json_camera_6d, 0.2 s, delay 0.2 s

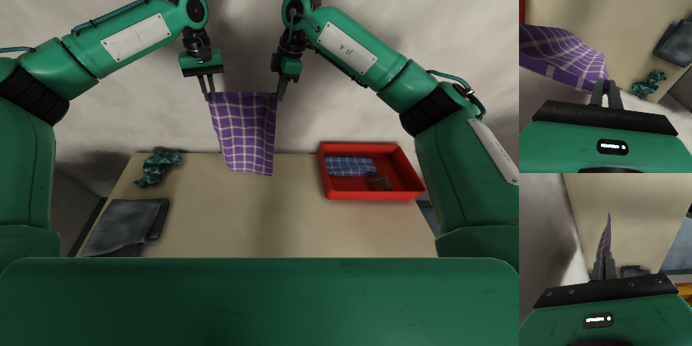R 63 -245 560, -14 58 80, 11 82 -57, 2. L -158 -245 563, 2 62 78, -97 20 -14, 10. Base. Head 0 54. Camera 816, 0 -58 -82
{"right": {"position": [0.063, -0.245, 0.560], "rotation": [0.984, -0.003, 0.179, 0.106, 0.816, -0.568], "gripper": 0.002}, "left": {"position": [-0.158, -0.245, 0.563], "rotation": [0.241, 0.758, -0.607, -0.971, 0.199, -0.137], "gripper": 0.010}, "base": [0.000, 0.000, 0.000], "head": [0.001, 0.951]}

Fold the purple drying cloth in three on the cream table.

{"right": {"position": [0.064, -0.256, 0.577], "rotation": [0.984, -0.022, 0.179, 0.121, 0.813, -0.569], "gripper": 0.000}, "left": {"position": [-0.160, -0.254, 0.579], "rotation": [0.134, 0.775, -0.617, -0.991, 0.112, -0.074], "gripper": 0.006}, "base": [0.000, 0.000, 0.000], "head": [-0.002, 0.952]}
